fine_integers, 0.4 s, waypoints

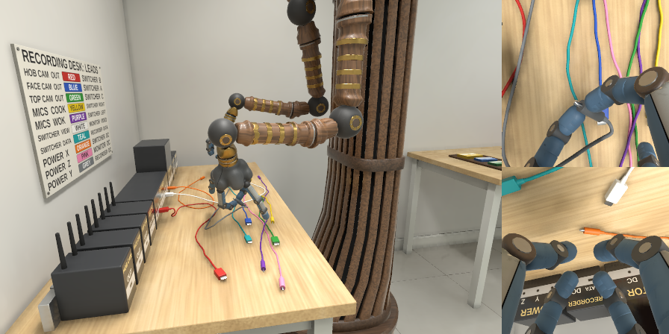R 500 -327 130, 43 0 -90, 78 50 37, 33, tips 0 -27 179, 26 0 179, 0 26 179, -26 0 179. L 449 223 69, -15 -41 -90, -69 -60 39, 7, tips 0 13 161, 116 0 177, 0 -14 164, -116 0 177. Base. Camera 535 1170 436, -14 -96 -25, -99 15 -3
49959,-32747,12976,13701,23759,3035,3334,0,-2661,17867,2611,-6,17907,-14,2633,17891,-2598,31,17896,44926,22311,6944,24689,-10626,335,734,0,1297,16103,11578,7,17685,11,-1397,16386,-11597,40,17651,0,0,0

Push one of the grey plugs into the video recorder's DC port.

49950,-32760,12964,13702,23760,3035,3342,0,-2663,17862,2619,-8,17904,-2,2557,17918,-2520,-14,17864,45762,15728,9535,22535,-6113,288,0,0,775,15752,11597,7,17667,5,-507,15763,-11514,38,17718,3,5,3
